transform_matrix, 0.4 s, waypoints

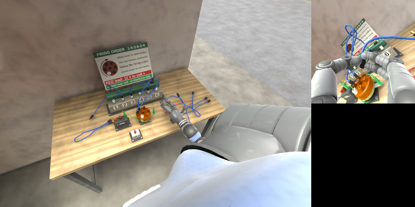R 550 -473 197, 99 -10 4, -4 -68 -73, 3, tips 0 -16 158, 15 5 161, -15 14 160. Base. Head -38 50. Camera 110 -55 899, 51 -40 -76, -62 -78 0
matrix: -0.097 -0.040 0.994 0.550 -0.728 -0.678 -0.099 -0.473 0.678 -0.734 0.037 0.197; gripper: 0.003; thumb: 0.000 -0.016 0.158; index: 0.015 0.005 0.161; middle: -0.015 0.014 0.160
base: 0.000 0.000 0.000
head: -0.669 0.869

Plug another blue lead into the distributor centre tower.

matrix: 0.129 0.239 0.962 0.568 -0.386 -0.882 0.271 -0.417 0.913 -0.407 -0.022 0.188; gripper: 0.000; thumb: 0.000 0.002 0.147; index: 0.015 -0.011 0.150; middle: -0.015 -0.002 0.151
